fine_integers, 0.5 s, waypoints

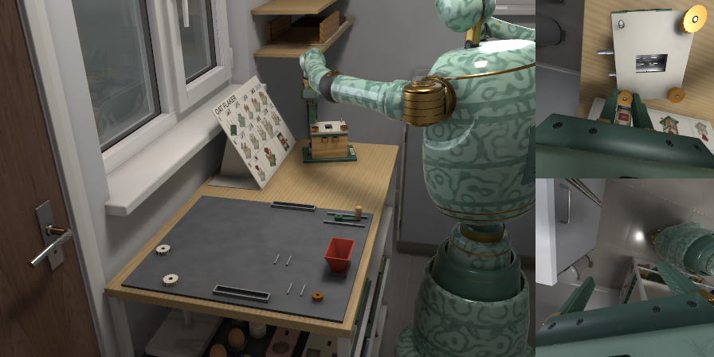R 324 -464 208, 1 0 -100, -86 50 0, 110. L 640 64 131, -1 1 -100, -52 85 1, 24. Base. Camera -637 1408 772, 68 -59 -43, -67 -74 -5
32377,-46362,20840,-15599,27187,10,11000,64029,6395,13062,8481,-30195,-108,2362,0,0,0

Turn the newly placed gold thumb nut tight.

32347,-46348,20862,-15599,27185,3,11000,63981,6393,13001,-4263,-31067,42,46,1,-5,0
